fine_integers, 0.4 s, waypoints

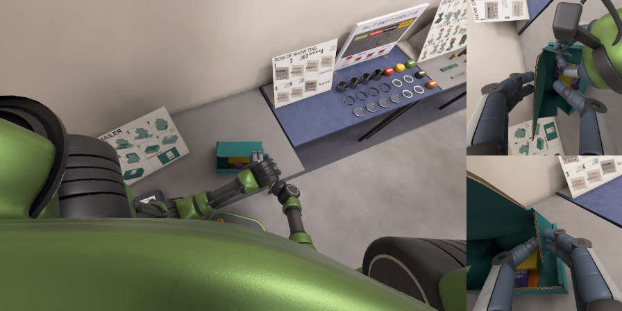R 472 -36 139, 88 34 -33, 28 -93 -22, 0, tips 0 -10 144, 12 5 145, -12 6 145. L 407 -8 234, 74 19 -64, -62 -16 -77, 29, tips 0 23 145, 12 -23 146, -12 -23 147. Base. Camera 87 13 1015, 37 9 -92, 24 -97 0
47199,-3599,13856,-23106,-1618,-15692,0,0,-953,14439,1151,474,14542,-1151,563,14537,40744,-802,23401,-18656,14534,-6749,2876,0,2312,14502,1152,-2259,14640,-1151,-2290,14671,0,0,0

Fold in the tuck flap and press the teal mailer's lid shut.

47273,-3545,13840,-23055,-1612,-15709,0,0,1118,13259,1152,-560,14113,-1151,-602,14087,39944,-951,21922,-18683,14580,-6757,2856,0,2299,14507,1152,-2220,14631,-1151,-2337,14657,9,-8,-2
